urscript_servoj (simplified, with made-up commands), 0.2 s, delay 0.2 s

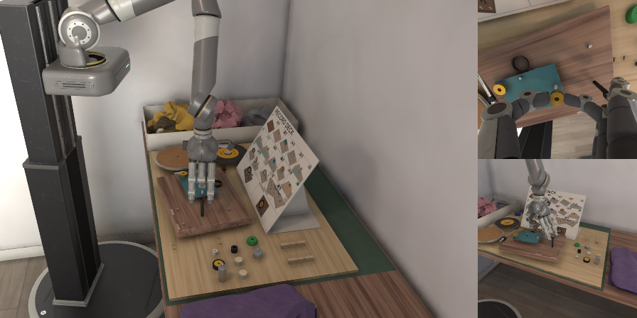R joints -16 61 -31 123 82 30 -11, 446 -99 122, 0 -1 -100, 5 -100 1, 21, tips 0 -24 158, 30 105 172, 0 20 160, -30 102 174. Torso joints 969. Base. Camera 602 -1379 959, -3 87 -50, 100 5 3
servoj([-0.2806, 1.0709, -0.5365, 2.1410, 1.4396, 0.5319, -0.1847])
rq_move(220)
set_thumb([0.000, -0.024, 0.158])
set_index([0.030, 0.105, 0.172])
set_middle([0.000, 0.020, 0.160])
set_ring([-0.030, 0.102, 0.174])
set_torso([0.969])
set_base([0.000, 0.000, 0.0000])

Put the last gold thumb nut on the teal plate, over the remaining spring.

servoj([-0.2553, 1.1265, -0.4990, 2.1159, 1.5403, 0.5223, -0.2926])
rq_move(244)
set_thumb([0.000, -0.020, 0.155])
set_index([0.030, 0.108, 0.170])
set_middle([0.000, 0.014, 0.157])
set_ring([-0.030, 0.108, 0.169])
